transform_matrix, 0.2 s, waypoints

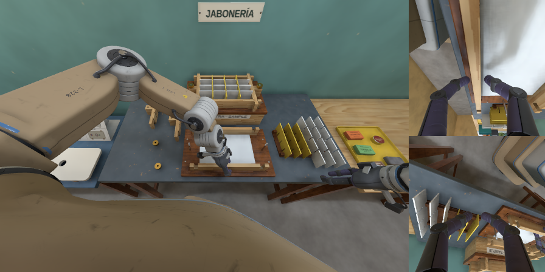R 330 -364 132, 28 19 -94, -58 82 0, 16, tips 0 -16 146, 0 16 147. L 307 -29 59, 7 -37 -93, 97 24 -2, 27, tips 0 22 146, 0 -21 146. Base. Head 15 57. Camera 84 15 604, 52 14 -84, 26 -97 0
right matrix: -0.769 -0.576 0.278 0.330 -0.542 0.817 0.195 -0.364 -0.340 -0.001 -0.941 0.132; gripper: 0.016; thumb: 0.000 -0.016 0.146; index: 0.000 0.016 0.147
left matrix: -0.233 0.970 0.069 0.307 0.897 0.242 -0.369 -0.029 -0.375 -0.024 -0.927 0.059; gripper: 0.027; thumb: 0.000 0.022 0.146; index: 0.000 -0.021 0.146
base: 0.000 0.000 0.000
head: 0.261 0.995

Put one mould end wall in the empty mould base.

right matrix: -0.768 -0.576 0.278 0.330 -0.543 0.817 0.194 -0.364 -0.339 -0.002 -0.941 0.132
left matrix: -0.233 0.970 0.069 0.307 0.897 0.242 -0.369 -0.028 -0.375 -0.024 -0.927 0.072; index: 0.000 -0.022 0.146
